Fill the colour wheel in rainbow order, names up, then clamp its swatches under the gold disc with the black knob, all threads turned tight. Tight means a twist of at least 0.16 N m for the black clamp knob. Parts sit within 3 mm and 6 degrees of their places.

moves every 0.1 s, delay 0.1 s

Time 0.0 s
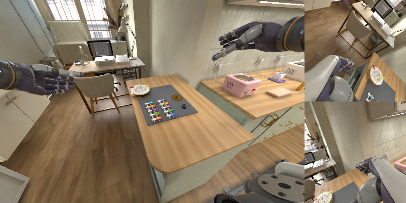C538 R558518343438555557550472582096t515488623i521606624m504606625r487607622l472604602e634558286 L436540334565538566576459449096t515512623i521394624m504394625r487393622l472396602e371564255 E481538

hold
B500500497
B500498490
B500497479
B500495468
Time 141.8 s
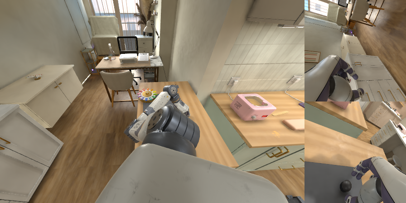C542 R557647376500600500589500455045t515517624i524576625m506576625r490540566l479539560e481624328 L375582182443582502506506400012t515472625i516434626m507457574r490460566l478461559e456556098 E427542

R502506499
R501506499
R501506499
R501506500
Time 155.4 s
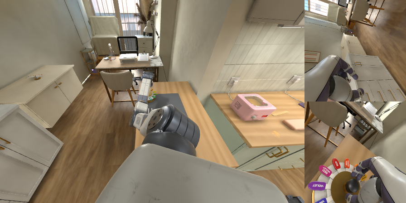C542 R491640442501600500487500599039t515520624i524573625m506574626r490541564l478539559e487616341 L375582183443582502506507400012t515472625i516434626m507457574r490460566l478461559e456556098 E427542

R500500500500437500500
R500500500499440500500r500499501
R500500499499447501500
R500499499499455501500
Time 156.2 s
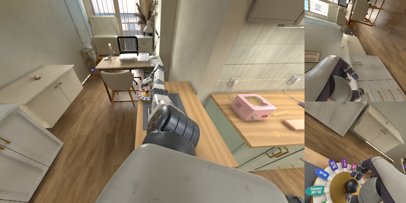C542 R491640442500600501400500506038t515520624i524573625m506574626r490540566l478539559e513593364 L375582182443582502506506400012t515472625i516434626m507457574r490460566l478461559e456556098 E427542

R500500500500500500500
hold
Rt500501500i500499500m500498500
R501500500t500512500i500488500m500488500
Rt500505499i499498500m500498499
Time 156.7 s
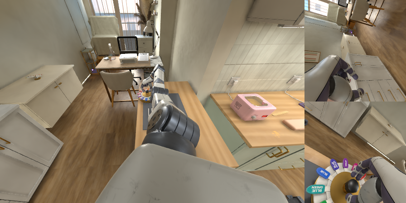C542 R491640442500600500400500505037t515520624i524572625m506573626r490540566l478539560e513593364 L375582182443582502506506400012t515472625i516434626m507457574r490460566l478461559e456556098 E427542

Rt500504500i499496500m500495500
Rt500502499i499498499m500498499
R499500501499509500500t500507499i500494499m500494499r500500499l500501499
R500500501499523500500t501509498r500500497l501500497
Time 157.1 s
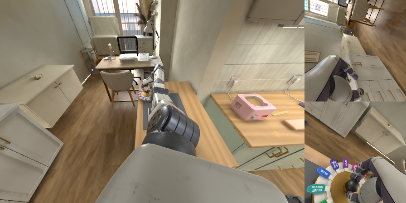C542 R491640442500600500400500506027t515525624i523567625m506567625r490540566l478539559e513593364 L375582182443582502506506400012t515472625i516434626m507457574r490460566l478461559e456556098 E427542

R500500500500535500500l501501497e481543474
R500500499500542500500r500500497
R500500500500551500500r500500497l501501498
R500500500500558500500l500500498e464533465
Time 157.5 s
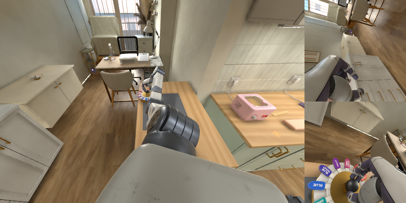C542 R491640442500600500415500553025t514526624i524566625m506566625r490540562l479540556e506607355 L375582182443582502506506400012t515472625i516434626m507457574r490460566l478461559e456556098 E427542

R500500500500562500500r500500497l500500498
R500500500500563499500
R499500500500562499500r500501498l500501498
R499500500500563499500
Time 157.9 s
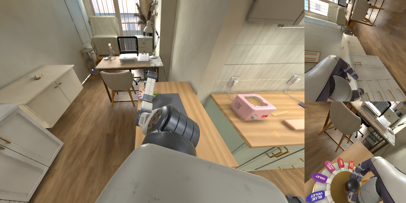C542 R492640442499600499485500599025t515526624i524567625m506566625r490540559l479540554e492617343 L375582183443582502506506400012t515472625i516434626m507457574r490460566l478461559e456556098 E427542

R500500500500562499500
R499500500499562499500t502508499r500501499l500501499
R499500501499562499500
R500500501499558498500
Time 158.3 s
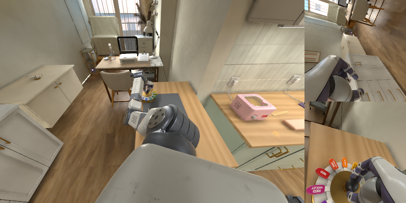C542 R492640442498600500565501576025t515526624i524567625m506566625r490541558l478541552e478612341 L375582183443582502506506400012t515472625i516434626m507457574r490460566l478461559e456556098 E427542

R500500501500550498500
R500500501500543499500
R500500501499535500500t502505499i499497499m500498499
R501500500499521500500t501501500i500499500m500499500
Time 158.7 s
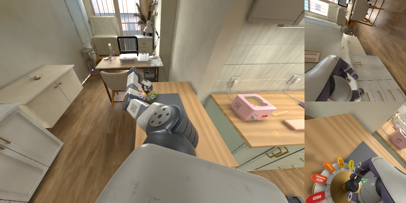C542 R492640442500600501598500518025t514526625i524566625m506566625r490542558l478541552e477596352 L375582183443582502506507400012t515472625i516434626m507457574r490460566l478461559e456556098 E427542

R501500500499503500500t501498500i500502500m500501500
R500500501499482500500t501497500i500504500m500504500
R500500501500467500500t501495500i500507500m500508500r500500501l500500501
R500500499500459500500t501495500r500500503
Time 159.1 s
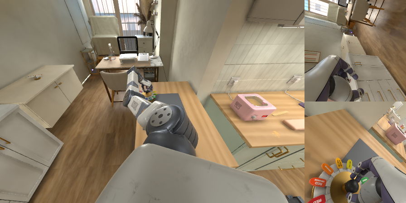C542 R492640442500600500597500522031t514522625i524569625m506568625r490542558l478541552e478593355 L375582182443582502506506400012t515472625i516434626m507457574r490460566l478461559e456556098 E427542

R500500499500451500500t500498500m500504500r500500504l501497503
R500500500500444500500r500499503l501498504
R500500500500439500500t500501500r500500502l500499502
R501500500501438500500r500500502l500500502
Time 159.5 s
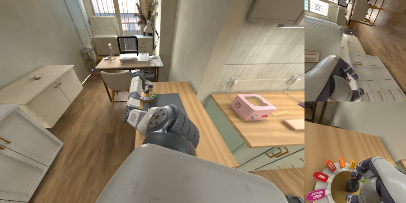C542 R491640442499600499559501580039t515519625i524573625m506574625r490541562l479539556e477609342 L375582183443582502506506400012t515472625i516434626m507457574r490460566l478461559e456556098 E427542

R501500500501438500500r500500502l500500502
R500499501501438500500
R500499501500437500500r500500502l500500502
R500500500500437501500
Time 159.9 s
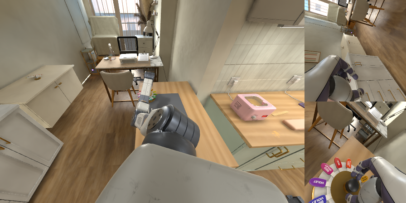C542 R491640442501600500477500597039t515520625i524573625m506574625r490541564l478539558e487616341 L375582183443582502506507400012t515472625i516434626m507457574r490460566l478461559e456556098 E427542

R500500500499438501500r500500502
R500500500499439501500t500508500i499493500m500493500r500499501l501500501
R500499500499447501500t500503500i499498500m500499500
R500499499499455501500t501507498i499497499m500497499r500500499l501500499
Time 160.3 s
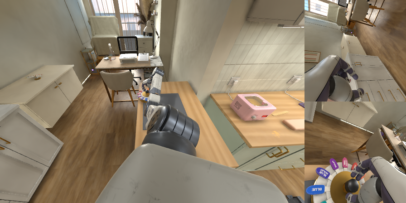C542 R491640442501600500412500547032t515523625i524570625m506571625r490540566l479539559e504609353 L375582182443582502506507400012t515472625i516434626m507457574r490460566l478461559e456556098 E427542

R499499499499462501500t501508498i500498499m500497499r500500497l500500497
R501499499500475501500l500500497
R501499499500491501500i500498500r500500497l500500497
R499500500500512500500r500500497e491518491
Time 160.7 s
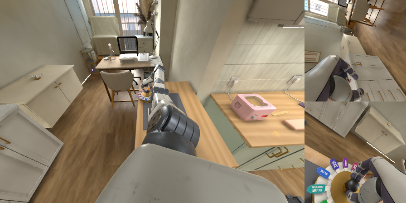C542 R491640442500600500400500505027t517526624i524568625m506568625r491540563l479539557e513593364 L375582182443582502506506400012t515472625i516434626m507457574r490460566l478461559e456556098 E427542

R499500500500528500500i500498500l501501498
R499500499500537500500r499500497l501501498
R499500499499546500500l500501498
R499500500499555500500t502506499r500501498e467538466
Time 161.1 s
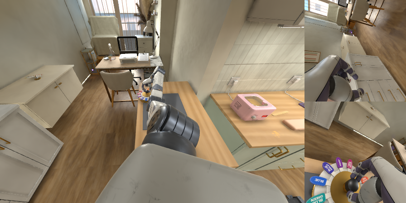C542 R491640442500600500409500541027t514526624i524568625m506568625r490540560l479540554e508604358 L375582182443582502506506400012t515472625i516434626m507457574r490460566l478461559e456556098 E427542

R500500500500562499500l500501499
R500500500500563499500r500501499l500501499
R499500500500563499500t503506499r499501499e457509474
R500500500500563500500t503507499i499497500m500498500
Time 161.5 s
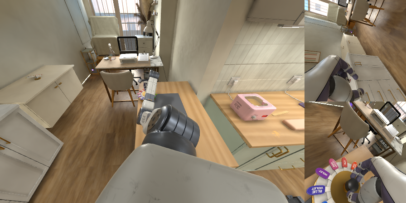C542 R492640442500600499469500595027t515526624i524568625m506568625r490541558l478541553e495616345 L375581183443582502506506400012t515472625i516434626m507457574r490460566l478461559e456556098 E427542

R500500500500563499500r500501499
R500500501500564499500
R499500501500563499500
R500500501500563499500
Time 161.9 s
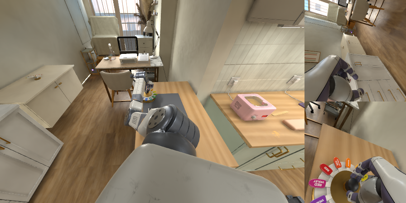C542 R492640442499600499553501585026t515526624i523568625m506567625r490542557l478541552e479613340 L375582183443582502506506400012t515472625i516434626m507457574r490460566l478461559e456556099 E427542

R501500501500557498500
R501500501500549498500
R501500501500543499500
R501499500500532499500
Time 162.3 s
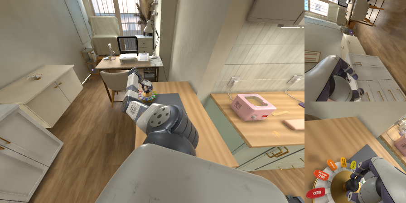C542 R491640442499600500596501528026t515526624i523568625m506567625r490542557l478541552e476599350 L375582183443582502506507400012t515472625i516434626m507457574r490460566l478461559e456556098 E427542

R502499500500517499500
hold
Rt503507498
hold
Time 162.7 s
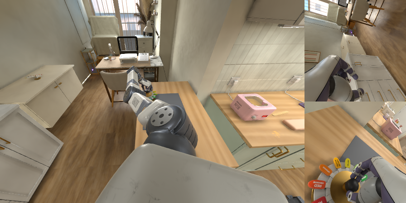C542 R491640442500600500600500507026t515526624i523568625m506567625r490542557l478541552e480589358 L375582182443582502506506400012t515472625i516434626m507457574r490460566l478461559e456556098 E427542

Rt502506499
Rt500502500i500499500m500499500
R501500500500497500500t500499500i500501500m500501500
R501500500500485500500t500497500i500504500m500504500
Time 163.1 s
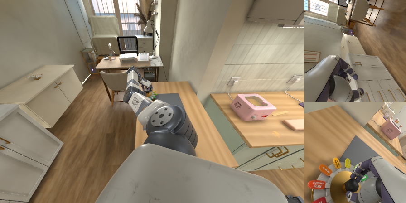C542 R492640442500600500600500507027t516524625i523567625m506567625r490542557l478541552e480589358 L375582182443582502506506400012t515472625i516434626m507457574r490460566l478461559e456556098 E427542

R500500500500471500500t500496500i500506500m500506500
R499500500500461500500
R499500500500452501500m500503500r500499501l500499501
R500500500500444500500r500500503l500499504
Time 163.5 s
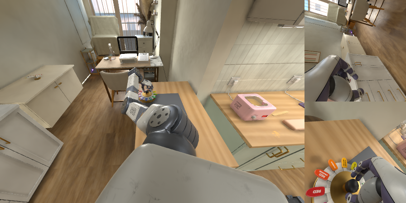C542 R492640442500600500588500547037t516521625i523573625m506572625r490542557l478541552e476600349 L375582182443582502506506400012t515472625i516434626m507457574r490460566l478461559e456556098 E427542

R501500499501440500500m500501500r500499504
R501500500501439500500l500500503
R501500500500438500500r500500502l500500502
R500500501500437500500r500500502
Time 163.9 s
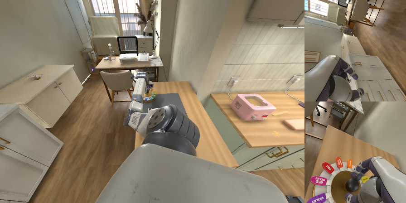C542 R491640442500600500525501597038t515520625i523573625m506573625r490541561l478540556e478613340 L375582183443582502506506400012t515472625i516434626m507457574r490460566l478461559e456556098 E427542

R500500500500437500500l500500502
R500500500500437501500r500500502
R500499500500438501500r500500502
R500499500500438501500t500505500i500495500m500496500r500499503l501499502
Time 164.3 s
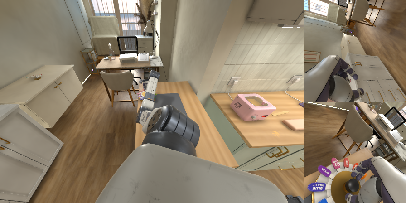C542 R491640442501600500442500582038t515520625i523573625m506573625r490541564l478540558e494615346 L375582182443582502506507400012t515472625i516434626m507457574r490460566l478461559e456556098 E427542

R500500499499445501500t500512500i500488500m500488500
R500500499499454501500t500502500i500499500m500499500l501499501
R499500499499460501500t500506498i500499499m500499499r500500499l500500499
R500500499499472501500t499507498i500500499r500500497l501500497
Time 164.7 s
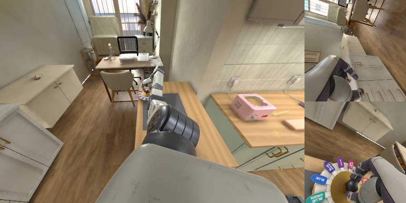C542 R491640442500600500403500522029t516524625i524568626m506568625r490540566l479539560e508602359 L375581182443582502506507400012t515472625i516434626m507457574r490460566l478461559e456556098 E427542

Rt499509498i500496499m500497499
R500499500500508500500r500500497l501500497
R499499501500525500500r500500497e485534481
R499500500500536500500l500500498
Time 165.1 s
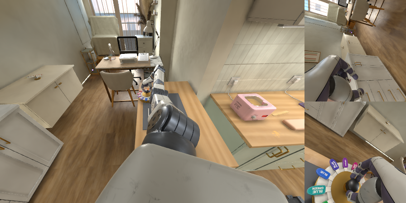C542 R491640442500600500401500513026t516526624i524567625m507568624r490540563l479539556e512594363 L375581182443582502506506400012t515472625i516434626m507457574r490460566l478461559e455556098 E427542

R500500500500544500500t500507499i499499500r500500497l500500498
R500500500500553499500t502507499l500500498
R500500500500560499500r500501498l500501498e461532464
R500500500500563500500t503507498i500498499
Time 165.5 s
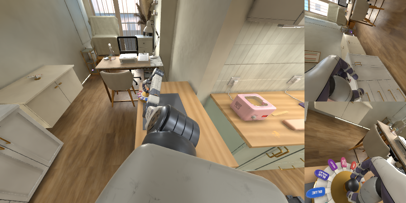C542 R491641442500600500429500570026t515526624i523567625m506567624r490540559l479540554e502611352 L375582183443582502506506400012t515472625i516434626m507457574r490460566l478461559e455556098 E427542

R500500500500564500500r499501499l500501499
R500500500500564500500r499501499l500501499
R500499500500563499500
R500499500500563499500
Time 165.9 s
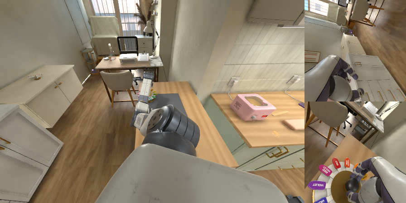C542 R492641442499600499508501600026t515526624i524567625m506567624r490541558l478541553e486616341 L375582183443582502506506400012t515472625i516434626m507457574r490460566l478461559e456556098 E427542

R500499500500564499500
R500499500500564499500
R501499500500559498500
R501499500500550498500t503506499i499497500r500501499
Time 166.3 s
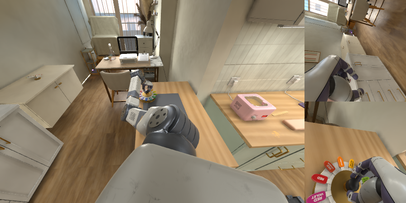C542 R491641442498600499581502559026t515527624i524568625m506568624r490542558l478541552e475607343 L375582183443582502506506400012t515472625i516434626m507457574r490460566l478461559e456556098 E427542

R501499500501543499500
R502499500501535499500t502504500i500498500m500499500
R502499500500520499500t500501500i500500499m500499500r500499500
R501499500499501500500t499499500i500502500m500502500r500499501
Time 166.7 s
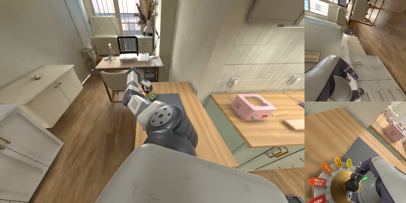C542 R492641442500600500600500509027t516526624i524567625m506567624r490542557l478541552e478592355 L375582183443582502506506400012t515472625i516434626m507457574r490460566l478461559e456556098 E427542

R501499500500481500500t500497499i500505500m500505500
R500500500500467500500i500504500
R500500499500458500500i500502500
R500500500500450501500
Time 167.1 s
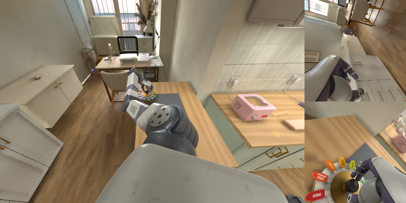C542 R492641442500600500593500537034t515523624i524572625m506572625r490541558l478541552e476598351 L375582182443582502506506400012t515472625i516434626m507457574r490460566l478461559e456556098 E427542

R500500500500442500500t500498500r500500502l500499502
R501500500501438500500t500498501i500501501m500501501l501497503
R501500500501437500500r500499506l501498504
R500500500501438500500i500501500l501498503
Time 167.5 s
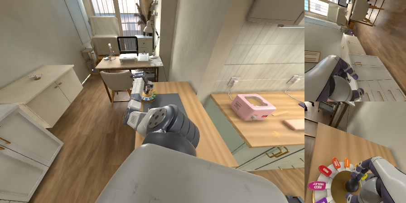C542 R492641442499600499539501592037t515521624i524572625m507573625r490541560l479539555e477611340 L375582183443582502506506400012t515472625i516434626m507457574r490460566l478461559e456556098 E427542

R500500501500438500500i500501500r500499505l500500502
R500500500500437500500r500500502l500500502
R500500500500437501500r500500502
R500500500500437501500l500500502
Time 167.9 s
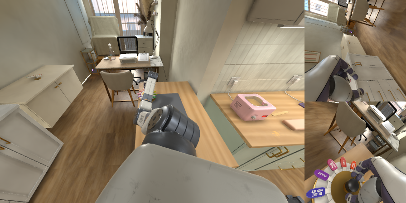C542 R491641442501600500455500589038t515520624i524573626m507573625r490540565l479539558e490616344 L375582183443582502506507400012t515472625i516434626m507457574r490460566l478461559e456556098 E427542

R500500500499439501500t500509500i500491500m500491500
R500500499499448501500t500503500i500498500m500498500
R500500499499456501500i500498500m500498500
R500499499499463501500i500494500m500494500
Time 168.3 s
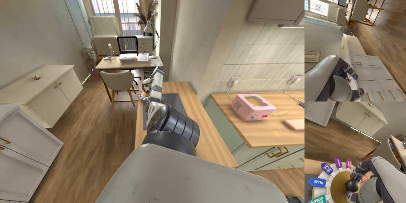C542 R491641442500600500405500532030t516524625i524569626m507569626r490540566l478539559e506605357 L375582182443582502506507400012t515472625i516434626m507457574r490460566l478461559e456556098 E427542

R501499499499476501500i500494500m500494500
R501500499500493500500i500493500m500494500
R500500499500513500500t500504499i499498499m500498499e490521489
R500500499500529500500t500509498i499496498m500497498r500500497l501501498
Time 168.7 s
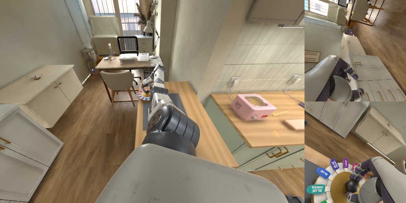C542 R491640442500600500400500507027t516523625i524565626m507565626r490540566l478539559e512592364 L375582182443582502506506400012t515472625i516434626m507457574r490460566l478461559e456556098 E427542

R501501499500539500500
R501500500500547500500i499496499m499495498r500500497l501501497
R501500500499555500500t502507499i499495499r500500497e465535466
R501500500499560500500r500500497l500500498
